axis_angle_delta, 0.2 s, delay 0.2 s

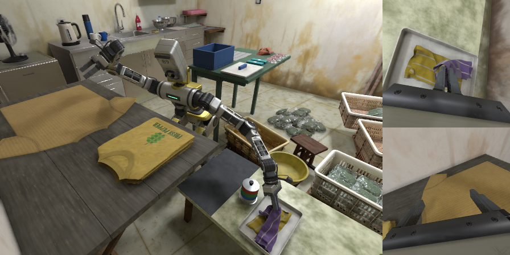R 514 -226 680, 81 -35 -46, -39 -92 1, 110. L 299 777 114, 34 45 -82, 94 -19 29, 7. Base. Camera 1018 773 1003, -68 -47 -56, -56 83 -2

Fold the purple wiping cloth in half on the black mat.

left position: -4.1 0.8 -5.4; rotation: 0.12 0.99 -0.01 6.2; gripper: 0.6
base: 0.0 0.0 0.0
